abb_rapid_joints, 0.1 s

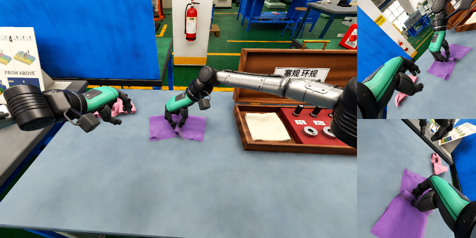R joints 96 16 -105 64 126 -50 -55, 561 47 16, -1 0 -100, 3 100 0, 7, tips 15 33 125, 24 54 126, 6 55 126, -10 41 66, -21 39 59. L joints 44 82 -41 134 47 -42 43, 486 205 124, 32 -12 -94, -87 35 -34, 29, tips 15 -25 125, 24 -69 125, 6 -69 125, -10 -40 66, -21 -39 59. Torso joints 230. Base. Head 4 36. Camera 148 6 444, 72 6 -69, 7 -100 -1
T_ROB_R: MoveAbsJ [96.4,16.0,-104.9,64.2,126.3,-50.0,-55.0], vmax, fine, tool0;
T_ROB_R: g_MoveTo 7.2;
T_ROB_R: Set_thumb [14.8,32.5,125.0];
T_ROB_R: Set_index [24.3,54.2,126.4];
T_ROB_R: Set_middle [6.0,55.2,125.7];
T_ROB_R: Set_ring [-9.6,40.6,65.8];
T_ROB_R: Set_little [-21.3,38.7,59.4];
T_ROB_L: MoveAbsJ [44.0,82.3,-41.4,134.4,46.7,-42.5,43.2], vmax, fine, tool0;
T_ROB_L: g_MoveTo 28.9;
T_ROB_L: Set_thumb [15.0,-24.9,124.6];
T_ROB_L: Set_index [24.0,-68.7,124.9];
T_ROB_L: Set_middle [6.4,-68.8,125.2];
T_ROB_L: Set_ring [-9.8,-40.0,65.7];
T_ROB_L: Set_little [-21.1,-38.7,59.4];
Set_torso [229.7];
Set_base [0.0,0.0,0.0];
Set_head [4.0,36.0];

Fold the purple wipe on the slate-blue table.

T_ROB_R: MoveAbsJ [96.1,15.9,-105.0,63.9,126.2,-50.0,-55.2], vmax, fine, tool0;
T_ROB_R: g_MoveTo 0.0;
T_ROB_R: Set_thumb [14.8,39.5,124.5];
T_ROB_R: Set_index [23.3,47.2,124.4];
T_ROB_R: Set_middle [6.0,49.6,125.1];
T_ROB_R: Set_ring [-9.6,40.6,65.9];
T_ROB_R: Set_little [-20.8,38.8,58.7];
T_ROB_L: MoveAbsJ [44.0,82.2,-41.4,134.3,46.8,-42.5,43.1], vmax, fine, tool0;
T_ROB_L: g_MoveTo 29.1;
T_ROB_L: Set_thumb [14.8,-24.9,124.4];
T_ROB_L: Set_index [24.0,-68.8,125.4];
T_ROB_L: Set_middle [6.2,-69.5,124.9];
T_ROB_L: Set_ring [-9.9,-39.9,65.7];
T_ROB_L: Set_little [-20.8,-38.7,59.5];
Set_base [0.0,0.1,0.0];
